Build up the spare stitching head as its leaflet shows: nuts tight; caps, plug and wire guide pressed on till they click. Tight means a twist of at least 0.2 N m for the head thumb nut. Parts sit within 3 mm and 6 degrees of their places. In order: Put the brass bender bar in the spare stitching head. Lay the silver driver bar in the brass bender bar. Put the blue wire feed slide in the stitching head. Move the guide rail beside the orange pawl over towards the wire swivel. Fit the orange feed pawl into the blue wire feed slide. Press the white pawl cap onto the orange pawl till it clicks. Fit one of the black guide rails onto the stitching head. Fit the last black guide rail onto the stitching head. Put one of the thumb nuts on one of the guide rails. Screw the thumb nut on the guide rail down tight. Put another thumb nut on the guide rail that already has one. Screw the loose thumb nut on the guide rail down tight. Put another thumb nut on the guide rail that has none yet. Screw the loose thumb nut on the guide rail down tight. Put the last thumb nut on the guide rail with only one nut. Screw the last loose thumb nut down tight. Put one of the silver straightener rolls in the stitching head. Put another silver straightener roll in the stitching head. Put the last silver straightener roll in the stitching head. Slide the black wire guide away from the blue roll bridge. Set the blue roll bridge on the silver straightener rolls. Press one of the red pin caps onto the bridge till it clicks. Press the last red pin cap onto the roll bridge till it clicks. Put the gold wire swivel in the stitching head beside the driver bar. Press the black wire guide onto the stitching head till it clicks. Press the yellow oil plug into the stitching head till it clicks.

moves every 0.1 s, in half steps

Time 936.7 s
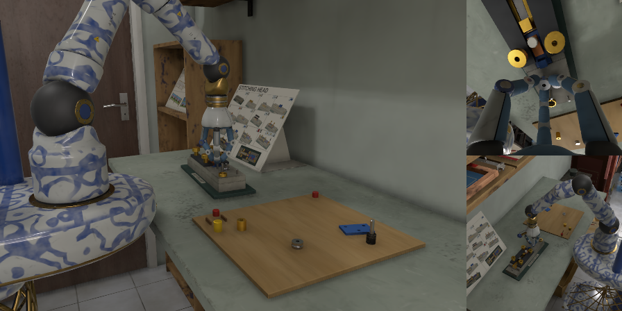C514 R491562515499600501586502450016t500483646i514508646m486508646e442446474

hold
hold
R500508500
R500516500
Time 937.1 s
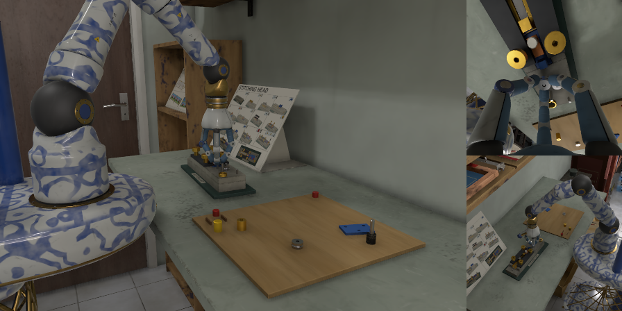C514 R491563515499600501586502450016t500483646i514508646m486508646e443447474

R500518500i487493493m512491493
R500516500t500508496i490495495m509493494
R500512500t500503499i497498499m503498499
R500508500t500499500i501500500m500501500
